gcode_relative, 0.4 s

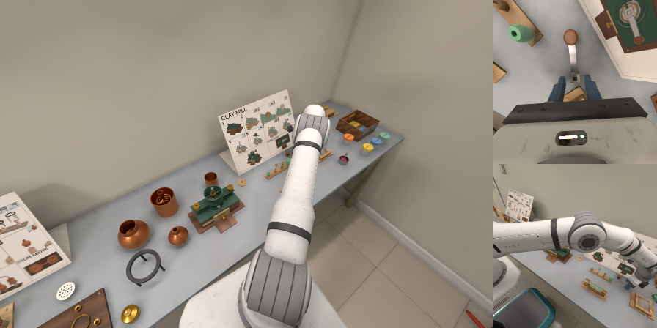R 544 -552 32, 1 0 -100, 89 -45 1, 36. Base. Camera -7 110 790, 59 -35 -73, -50 -86 0

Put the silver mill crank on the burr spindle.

G91 G1 X0.3 Y0.1 Z-9.3 A0.0 B0.0 C0.1 S36.4
